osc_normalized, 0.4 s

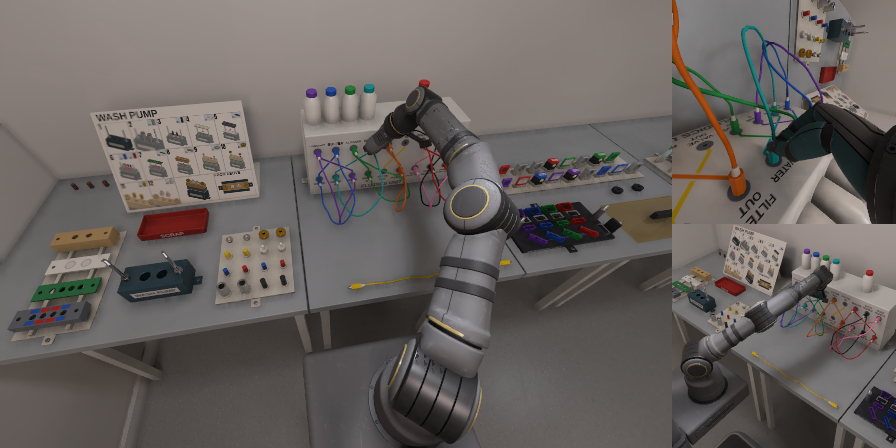R 662 -79 183, 67 -12 -73, -19 92 -33, 0, tips 19 34 105, 15 47 107, 5 37 54. Base. Head -10 51. Camera 10 145 675, 62 -11 -77, -17 -98 0

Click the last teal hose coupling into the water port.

[-0.042, 0.000, -0.010, 0.000, 0.000, 0.000, 1.00, 0.000, 0.000, 0.000, 0.000, 0.000, 0.000, 0.000, 0.000, 0.000, 0.002, 0.000, 0.000, 0.000, 0.000]
